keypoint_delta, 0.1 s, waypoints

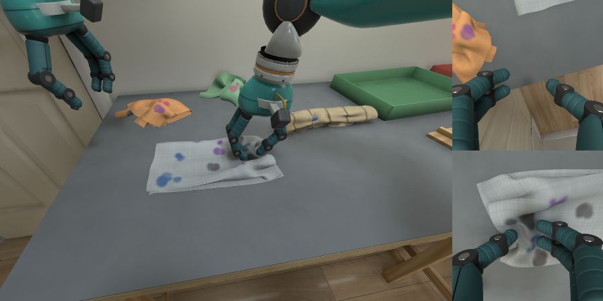R 51 250 281, -13 99 -2, -98 -13 -15, 22, tips 0 -21 145, 12 18 146, -12 18 146. L -240 139 309, 0 100 1, -21 1 -98, 45, tips 0 32 145, 12 -30 147, -12 -30 146. Base. Head -8 42. Camera 269, 0 67 74, 100 0 0

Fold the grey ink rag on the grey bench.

R496505499475497497519502504t500521492i500485495m500485495 L500500500499500496501500505t500501501i500500500m500500500 B500501500 E500499
